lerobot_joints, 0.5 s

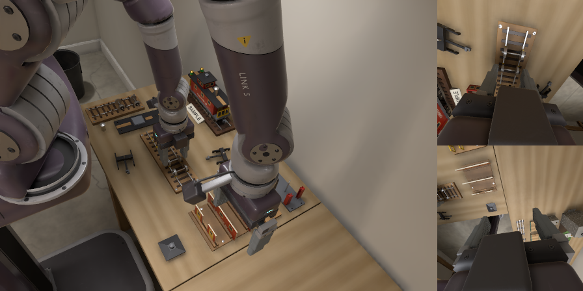R joints 35 22 16 124 0 19 -35, 308 -365 1057, 0 0 -100, 0 -100 0, 94. L joints -37 51 41 77 0 11 -54, 356 -33 851, 0 0 -100, -100 1 0, 50. Torso joints 850. Base. Camera 89 -555 1563, 42 52 -75, 84 -53 10
{"right_j1.pos": 35.3, "right_j2.pos": 21.7, "right_j3.pos": 15.6, "right_j4.pos": 123.8, "right_j5.pos": -0.1, "right_j6.pos": 18.9, "right_j7.pos": -35.2, "right_grip.pos": 100, "left_j1.pos": -36.8, "left_j2.pos": 50.8, "left_j3.pos": 41.3, "left_j4.pos": 76.6, "left_j5.pos": 0.2, "left_j6.pos": 11.1, "left_j7.pos": -53.9, "left_grip.pos": 53, "t1.pos": 849.9, "forward.pos": 0.0, "left.pos": 0.0, "turn_left.pos": 0.0}

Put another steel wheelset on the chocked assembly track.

{"right_j1.pos": 35.2, "right_j2.pos": 21.7, "right_j3.pos": 15.6, "right_j4.pos": 123.8, "right_j5.pos": -0.1, "right_j6.pos": 18.9, "right_j7.pos": -35.1, "right_grip.pos": 100, "left_j1.pos": -27.8, "left_j2.pos": 42.0, "left_j3.pos": 46.5, "left_j4.pos": 87.1, "left_j5.pos": 0.6, "left_j6.pos": 4.1, "left_j7.pos": -40.6, "left_grip.pos": 56, "t1.pos": 849.9, "forward.pos": 0.1, "left.pos": 0.0, "turn_left.pos": 0.0}
